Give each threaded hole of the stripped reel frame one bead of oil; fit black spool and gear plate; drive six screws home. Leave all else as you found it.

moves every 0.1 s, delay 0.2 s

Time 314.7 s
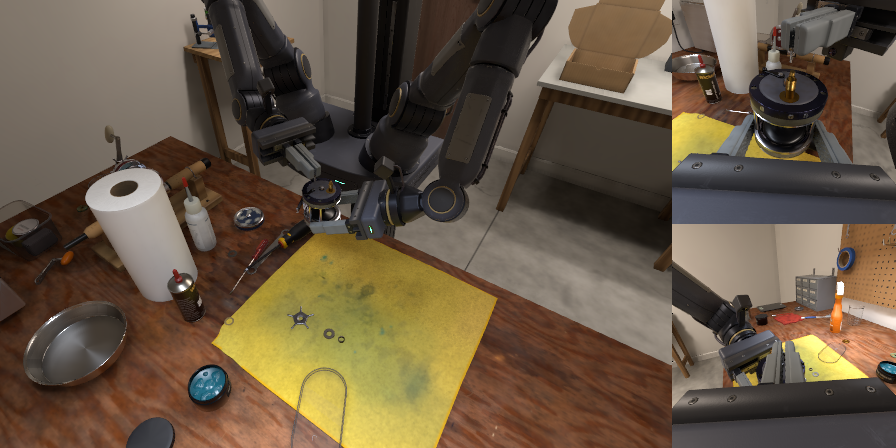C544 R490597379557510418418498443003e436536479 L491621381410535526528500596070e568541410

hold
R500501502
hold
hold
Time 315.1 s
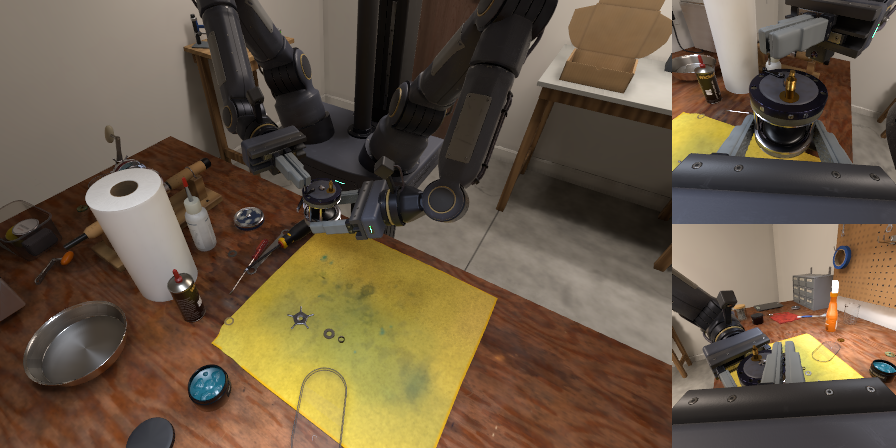C544 R486600376557510418418499443003e435538477 L491621381410535526528500596070e568541410

R501501502
R501502502
R500503502
R500503502
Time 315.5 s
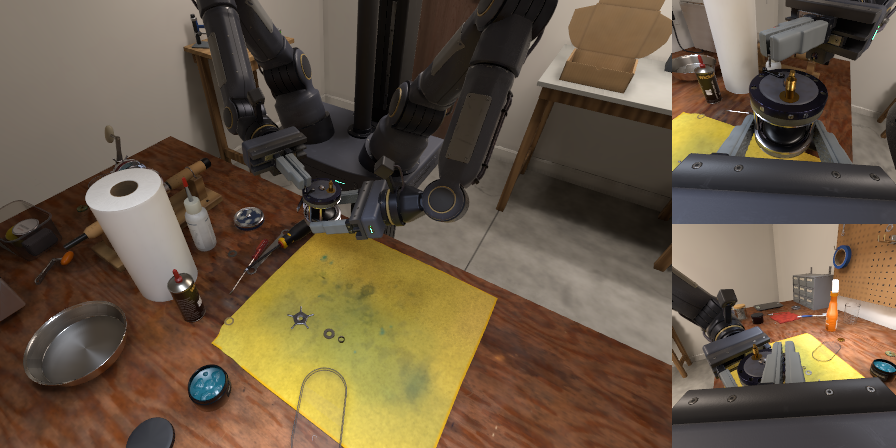C544 R487600376557510418418498443003e435538476 L491621381410535526528500596070e568541410

R500503502
R500503501
hold
hold
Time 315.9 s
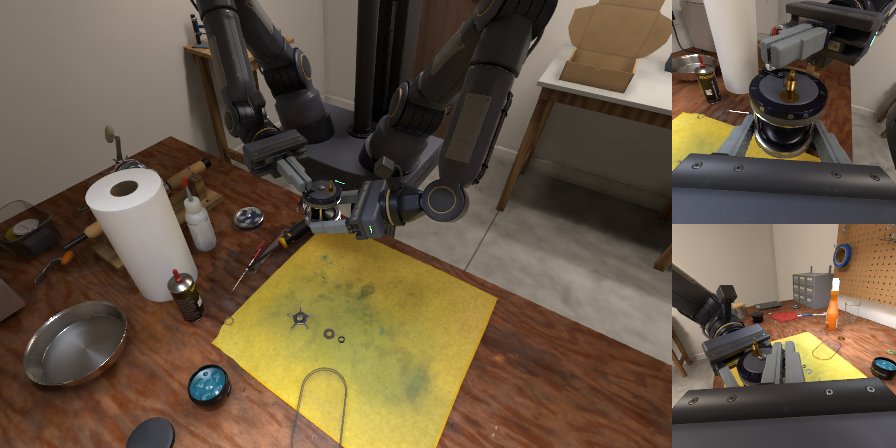C544 R487602376556510418418498443003e435539475 L491621381410535526528500596070e568541410

hold
R499499502500500500509
hold
hold
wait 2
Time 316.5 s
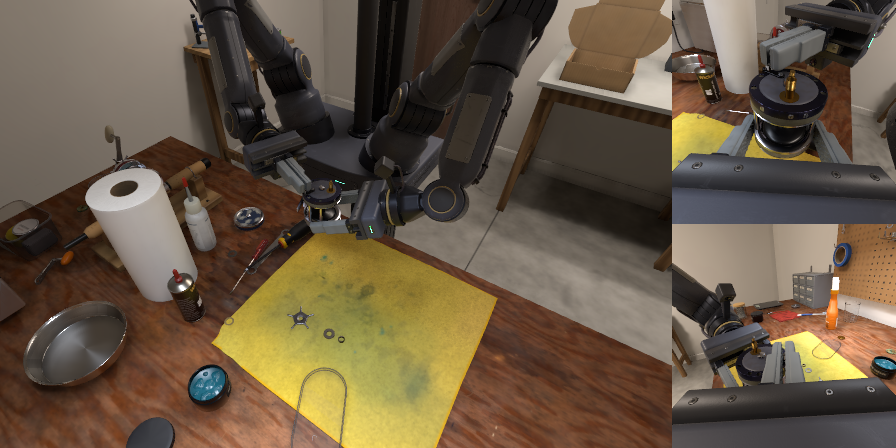C544 R486602376556510418418499443003e435539475 L491621381410535526528500596070e568541410

hold
R500499502500500500509
hold
hold
hold
R500499501
hold
hold
hold
R500499502499500500510
R500499502499500500509
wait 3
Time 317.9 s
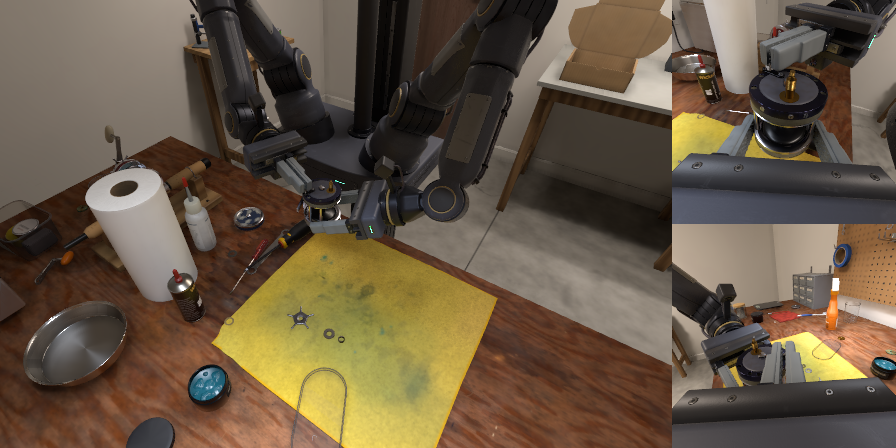C544 R487602376556510418418498443010e435539475 L491621381410535526528500596070e568541410

hold
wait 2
R500499501500495499500
R500499501500490499500
R498500501499489498500
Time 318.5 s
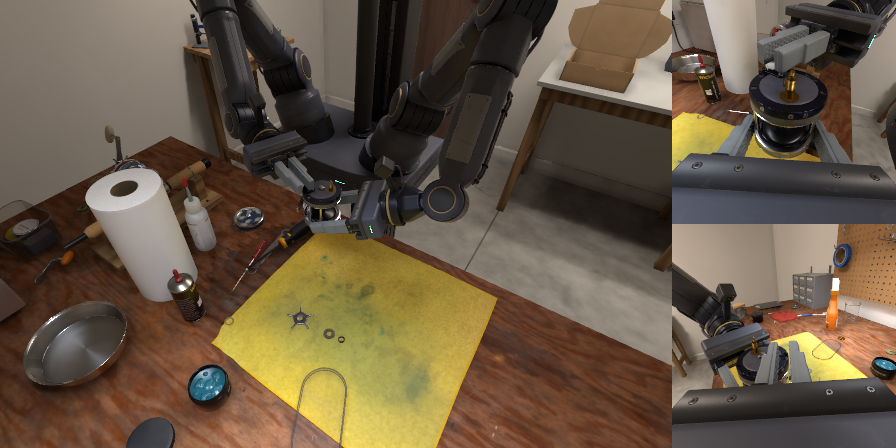C544 R487602376556510418418498443012e435539475 L491621381410535526528500596070e568541410

R498499502499489498500
R499499503499488498500
R499499503499488498500
R499500502499488498500
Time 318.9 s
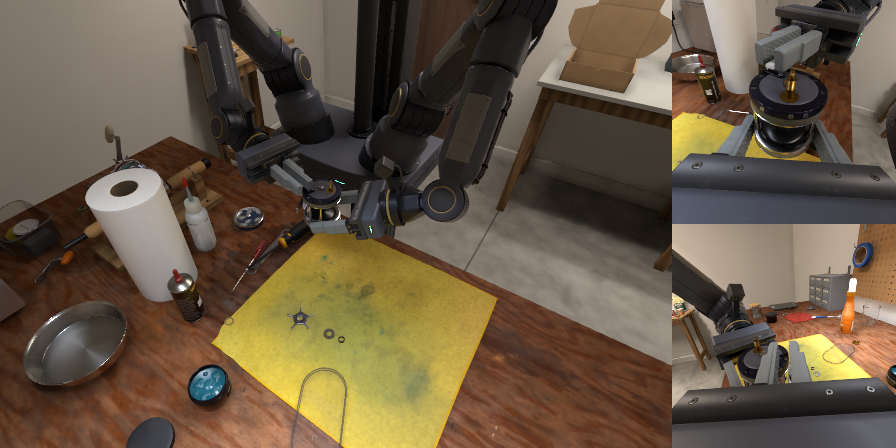C544 R486602376569508428427500431012e430543473 L491621381410535526528500596070e568541410

R499500502499489498500
R499501502500494499500
R499502502500498500500
hold
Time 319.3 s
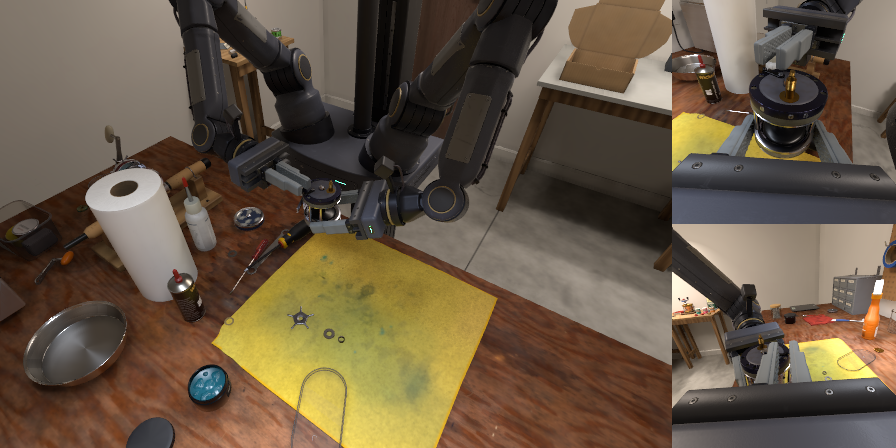C544 R486603377580505441441501420012e428547469 L491621381410535526528500596070e568541410

R500500501
hold
hold
R500500502
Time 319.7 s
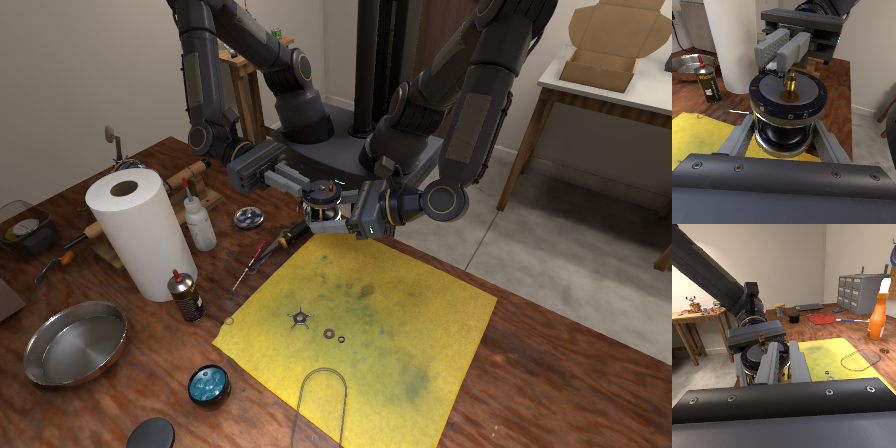C544 R486603377581505442442501419012e427548468 L491621381410535526528500596070e568541410

R500501502
hold
hold
hold
R500499501
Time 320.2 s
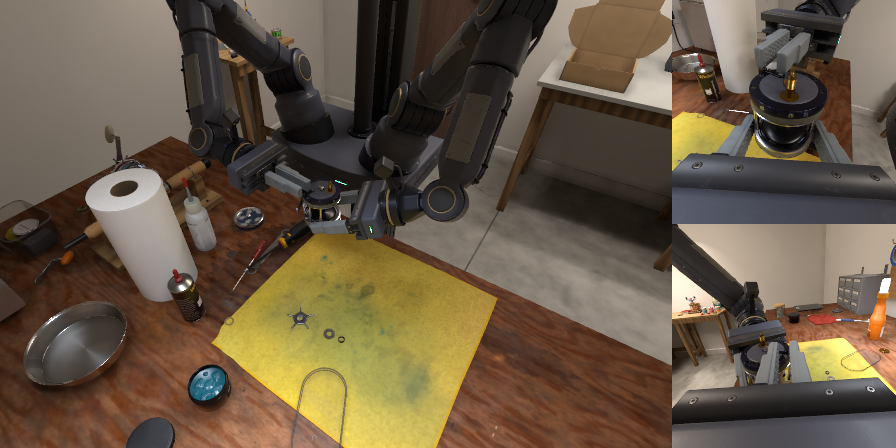C544 R486604377581505442442501419012e427548468 L491621381410535526528500596070e568541410

R499498502
R498498503
R496498504
hold
hold
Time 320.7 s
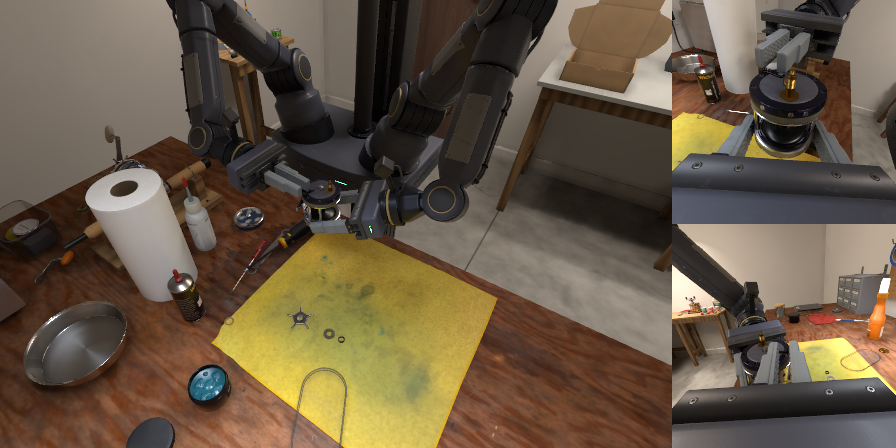C544 R486603377581505442442501419012e427548469 L491621381410535526528500596070e568541410

L500499500500504501500
R500499502 L501498500500509501500
L501498499500511501500
L500499499500510501500
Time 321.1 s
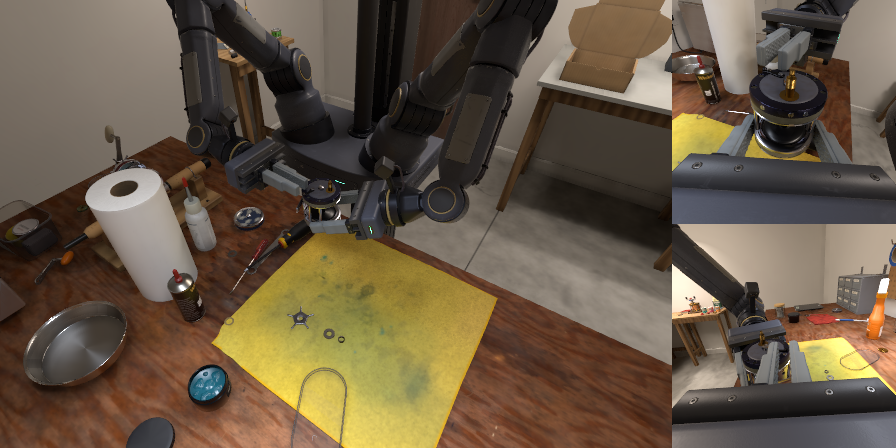C544 R485603377581505442442501419012e427548469 L491621381410534528530500595070e568541409

L500499499500510501500
L500499499499510500500
L501498499499511500500
L500498499500511501500
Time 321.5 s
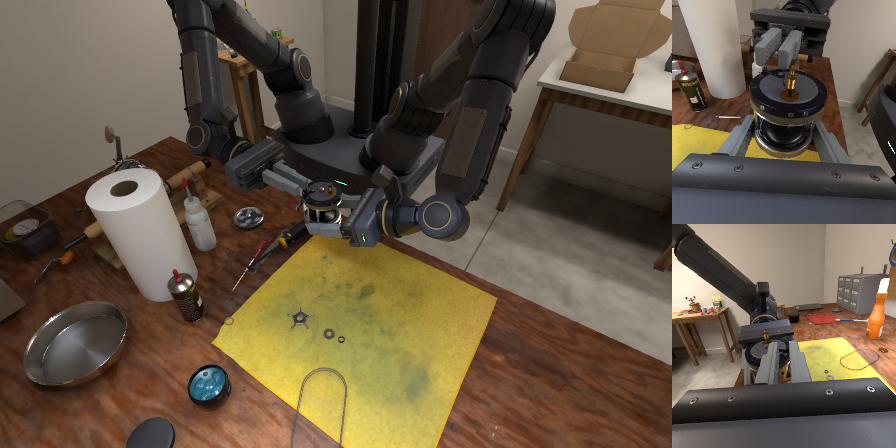C544 R485603377581505442442501419012e427548469 L491621380416533542545500590070e566545404

L500499499500510501500
L500499499500510501500
L500498500500510501500
L500499500500510501500
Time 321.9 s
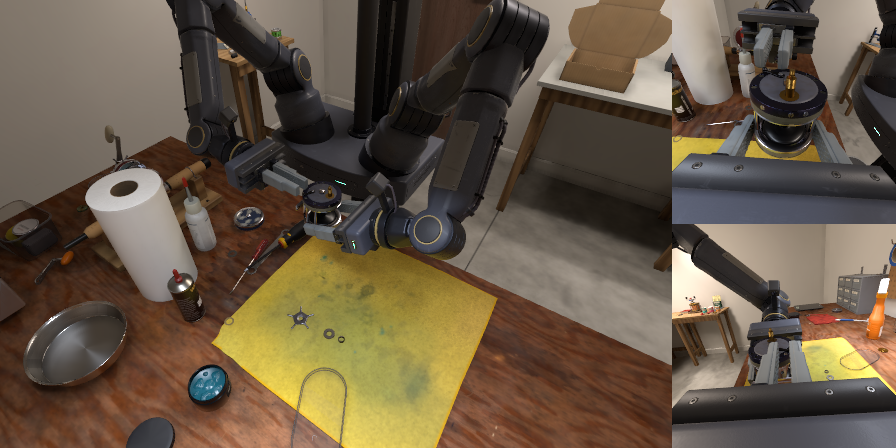C544 R485603377581505442442501419012e427548469 L492621378423533555559501581070e563549399

L499499499500510501500
L499499499500510501500
L500499500500506500500
L500498501
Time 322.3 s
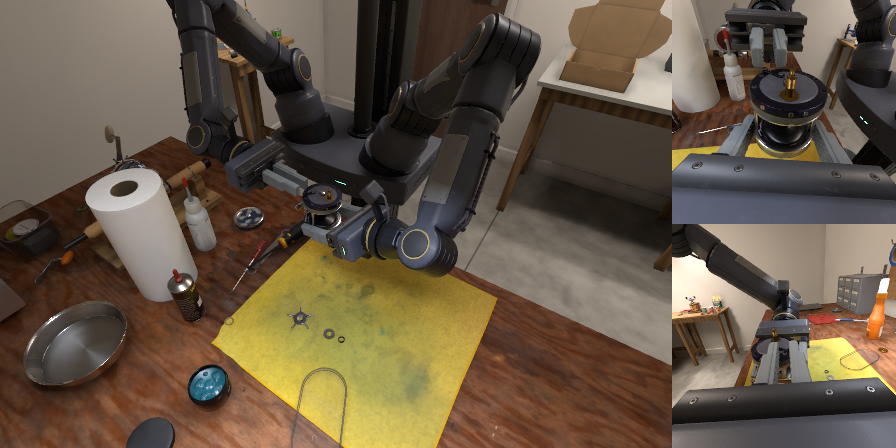C544 R485603377581505442442501419012e427548469 L492621377432532566570502571070e560554394

hold
hold
hold
hold
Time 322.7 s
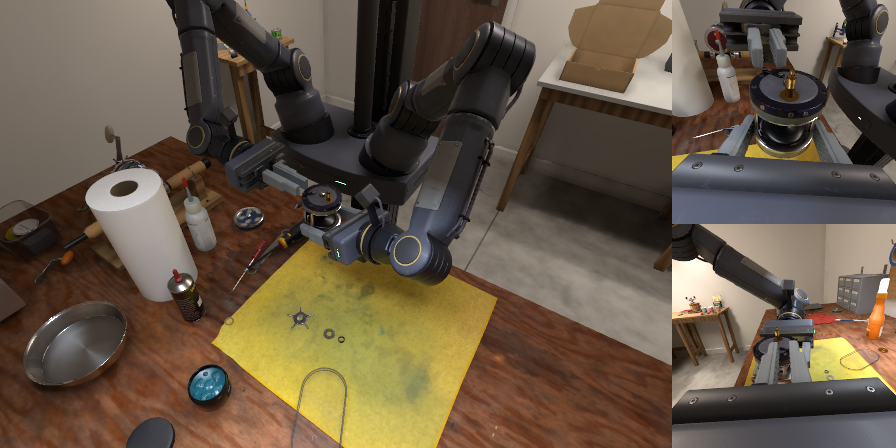C544 R485603377581505442442501419012e427548469 L492621377436532570574502567070e559555393

hold
L499498502
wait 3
R501500500
R502501499499499500500
hold
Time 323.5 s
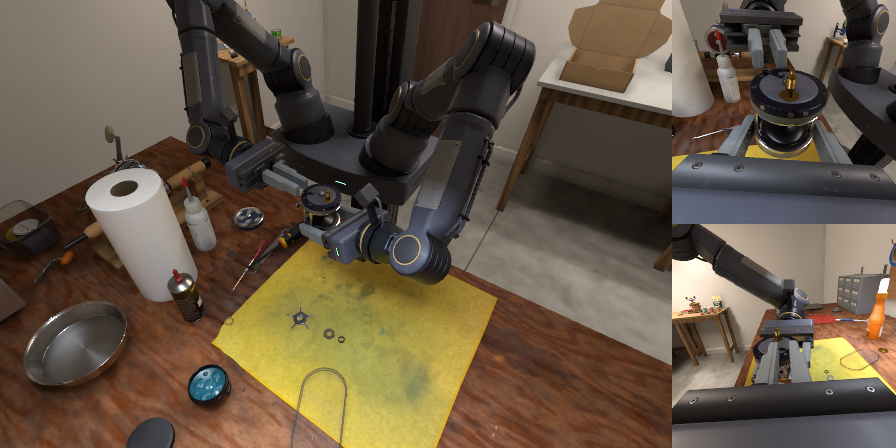C544 R485603377581505442442501419012e427548469 L492621377436532570574502567070e558555393

hold
hold
hold
R500500501
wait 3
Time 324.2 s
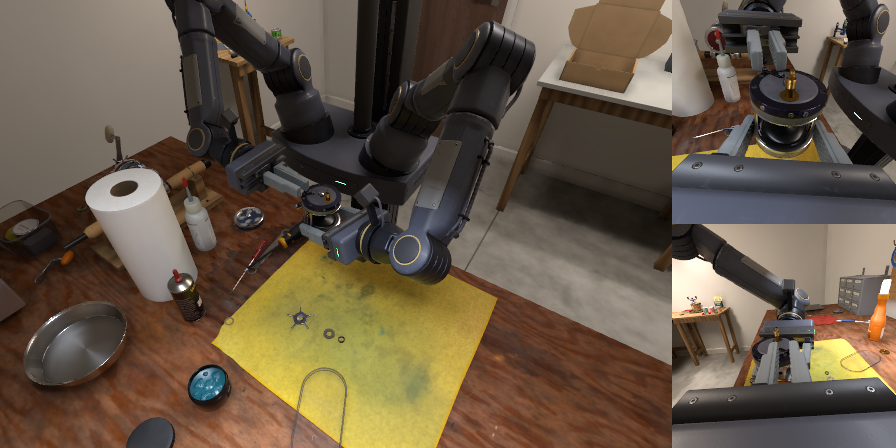C544 R485603377582504443443500418012e427548468 L492621377436533570574502567070e558555393

hold
hold
R500501501501500501497
hold
